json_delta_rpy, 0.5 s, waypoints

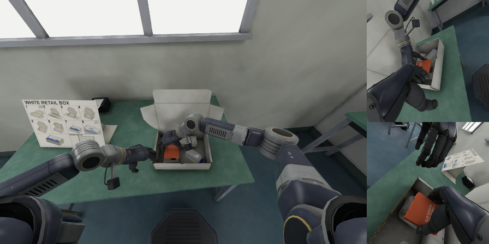R 446 67 858, 0 0 -100, -1 100 0, 74, tips 15 -2 124, 21 86 125, 4 87 125, -12 87 122, -28 90 109. L 329 171 923, 0 0 -100, -58 82 0, 62, tips 15 -8 124, 21 -85 126, 4 -85 125, -12 -85 122, -28 -87 110. Base. Head 0 48. Camera 112 1 1453, 67 0 -75, 0 -100 0

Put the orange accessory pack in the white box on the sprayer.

{"right": {"position": {"x": -0.4, "y": 0.4, "z": -28.0}, "rotation": {"roll": 0.0, "pitch": -0.1, "yaw": 0.0}, "grip": 0.62, "thumb": {"thumb_x": -0.5, "thumb_y": 7.5, "thumb_z": 0.5}, "index": {"index_x": 0.0, "index_y": -4.5, "index_z": 0.0}, "middle": {"middle_x": 0.0, "middle_y": -2.5, "middle_z": 0.0}, "ring": {"ring_x": 0.1, "ring_y": -2.2, "ring_z": 0.0}, "little": {"little_x": 0.1, "little_y": 0.1, "little_z": 0.1}}, "left": {"position": {"x": -0.1, "y": 0.1, "z": -0.4}, "thumb": {"thumb_x": 0.1, "thumb_y": 0.5, "thumb_z": 0.0}, "index": {"index_x": 0.0, "index_y": -0.2, "index_z": 0.0}, "middle": {"middle_x": -0.5, "middle_y": -0.6, "middle_z": 0.4}, "ring": {"ring_x": 0.0, "ring_y": -0.2, "ring_z": 0.0}, "little": {"little_x": 0.1, "little_y": 0.9, "little_z": -0.1}}, "base": {"forward": 0.0, "left": 0.2, "turn_left": 0.0}}
